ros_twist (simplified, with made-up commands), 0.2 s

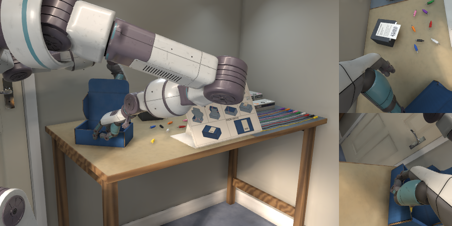R 541 -129 39, 39 11 -91, 12 98 17, 0, tips 45 96 117, 41 136 150, 7 50 80. L 769 -46 158, -54 8 -84, -83 12 55, 119, tips 21 14 151, 30 -129 153, 5 -130 155. Base. Camera -807 -721 557, 93 24 -26, 25 -97 1

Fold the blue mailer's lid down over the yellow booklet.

right_twist: {linear: {x: 0.000, y: 0.000, z: 0.000}, angular: {x: 0.00, y: 0.00, z: 0.00}}
right_gripper: {position: 0.000}
right_thumb: {thumb_x: 0.000, thumb_y: 0.000, thumb_z: 0.000}
right_index: {index_x: 0.000, index_y: 0.000, index_z: 0.000}
right_middle: {middle_x: 0.000, middle_y: 0.000, middle_z: 0.000}
left_twist: {linear: {x: 0.001, y: -0.002, z: 0.000}, angular: {x: 0.00, y: 0.00, z: 0.00}}
left_gripper: {position: 0.119}
left_thumb: {thumb_x: 0.000, thumb_y: 0.000, thumb_z: 0.000}
left_index: {index_x: 0.000, index_y: 0.000, index_z: 0.000}
left_middle: {middle_x: 0.000, middle_y: 0.000, middle_z: 0.000}
cmd_vel: {linear: {x: 0.000, y: 0.000}, angular: {z: 0.00}}
